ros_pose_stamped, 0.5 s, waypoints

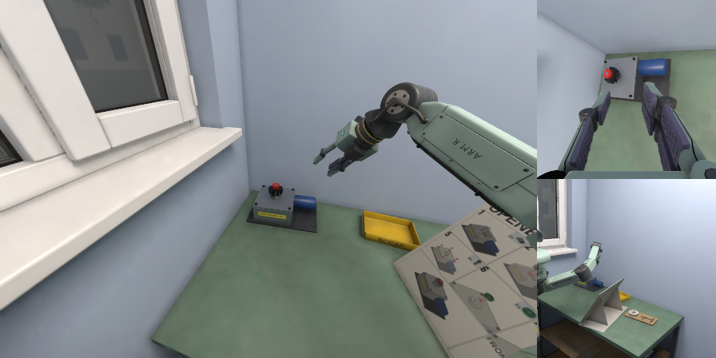R 773 12 289, 39 51 -77, 17 -86 -49, 44. Base. Camera 242 26 536, 82 26 -51, 30 -95 0
pose: {position: {x: 0.7726, y: 0.0122, z: 0.2889}, orientation: {x: -0.939, y: -0.031, z: -0.216, w: 0.266}}
gripper: {position: 0.0440}
base: {forward: 0.0000, left: 0.0000, turn_left: 0.000}

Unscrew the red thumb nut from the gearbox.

pose: {position: {x: 0.8006, y: 0.0791, z: 0.2736}, orientation: {x: -0.919, y: 0.326, z: -0.188, w: 0.116}}
base: {forward: -0.0001, left: -0.0001, turn_left: 0.000}
